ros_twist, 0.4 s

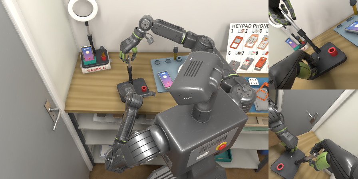R 563 27 215, 0 0 -100, 11 99 0, 15, tips 15 32 124, 24 62 125, 6 62 126, -10 41 66, -21 39 59. L 482 79 32, 29 -4 -95, -95 13 -30, 2, tips 15 -39 123, 24 -56 125, 6 -56 125, -10 -40 66, -22 -39 60. Base. Camera -313 385 1148, 57 -24 -78, -45 -89 -5

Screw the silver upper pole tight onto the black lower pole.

right_twist: {linear: {x: 0.001, y: 0.003, z: -0.001}, angular: {x: 0.01, y: -0.01, z: 0.23}}
right_gripper: {position: 0.007}
right_thumb: {thumb_x: 0.002, thumb_y: 0.015, thumb_z: -0.003}
right_index: {index_x: -0.001, index_y: -0.010, index_z: -0.001}
right_middle: {middle_x: 0.000, middle_y: -0.012, middle_z: -0.003}
right_ring: {ring_x: 0.000, ring_y: -0.001, ring_z: -0.004}
right_little: {little_x: 0.000, little_y: 0.000, little_z: -0.002}
left_twist: {linear: {x: 0.001, y: 0.003, z: -0.001}, angular: {x: 0.00, y: 0.00, z: 0.00}}
left_gripper: {position: 0.022}
left_thumb: {thumb_x: 0.002, thumb_y: -0.005, thumb_z: 0.000}
left_index: {index_x: 0.000, index_y: 0.000, index_z: 0.000}
left_middle: {middle_x: 0.000, middle_y: 0.000, middle_z: 0.000}
left_ring: {ring_x: 0.000, ring_y: 0.000, ring_z: 0.000}
left_little: {little_x: 0.000, little_y: 0.000, little_z: 0.000}
cmd_vel: {linear: {x: 0.000, y: 0.000}, angular: {z: 0.000}}
